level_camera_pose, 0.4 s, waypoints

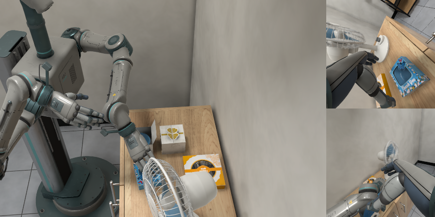R -235 832 808, 68 58 45, 57 -2 -82, 93, tips 15 -10 122, 21 103 119, 4 105 123, -13 105 119, -28 101 98. L -66 1085 776, 48 87 13, -24 -1 97, 93, tips 15 18 118, 21 -112 115, 4 -113 118, -13 -114 115, -28 -109 93. Camera 1198, -1 72 69, 100 1 0
R441708452568558545557498418093t500500500i500500500m500500500r500500500l500500500 L483771444548587513476499597093t500500500i500500500m500500500r500500500l500500500

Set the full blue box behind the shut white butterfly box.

L483782444549586512476500597093t500501500i500499499m500498498r500498498l500498498
